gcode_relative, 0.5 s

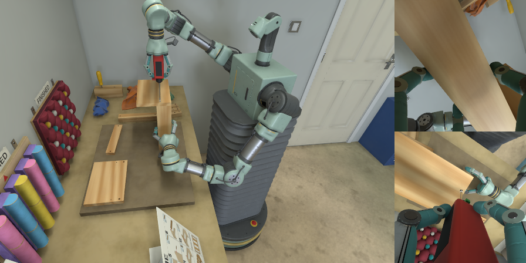R 477 -94 469, -2 -1 -100, 17 98 -1, 38, tips 0 -23 146, 26 15 146, -25 13 146. L 447 -81 167, -17 -98 0, 98 -17 0, 82, tips 0 56 147, 38 -27 146, -37 -27 147. Base. Camera 653 827 900, -30 -72 -63, -94 33 6

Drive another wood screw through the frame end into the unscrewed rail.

T1 G91 G1 X-1.0 Y0.6 Z-11.8 A0.0 B0.0 C0.0 S23.5
T2 G91 G1 X-0.4 Y0.0 Z0.2 A0.0 B0.0 C0.0 S67.3
